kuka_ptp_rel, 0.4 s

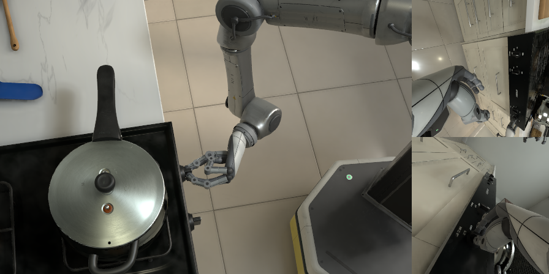R joints 25 70 -106 88 -74 -89 78, 447 -498 851, 78 -63 0, 63 77 10, 5, tips 17 41 134, 25 61 134, 9 62 134, -11 46 60. L joints 29 55 -43 95 114 -47 75, 584 178 918, -18 -98 0, -49 9 87, 50, tips 13 -18 134, 26 -84 136, 7 -84 136, -11 -43 71. Torso joints 813. Base. Camera 829 -215 2105, -35 -23 -91, -63 77 5

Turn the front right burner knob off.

R: PTP_REL {A1 -2.36, A2 -0.86, A3 -1.28, A4 5.06, A5 -1.32, A6 -4.71, A7 -5.26}
R: GRIP(8.2)
R: SET_thumb({thumb_x 0.5, thumb_y -13.6, thumb_z 3.5})
R: SET_index({index_x 0.7, index_y 6.0, index_z 2.0})
R: SET_middle({middle_x -0.3, middle_y 8.8, middle_z 3.6})
L: PTP_REL {A1 -0.04, A2 0.16, A3 0.03, A4 0.25, A5 0.01, A6 0.07, A7 0.11}
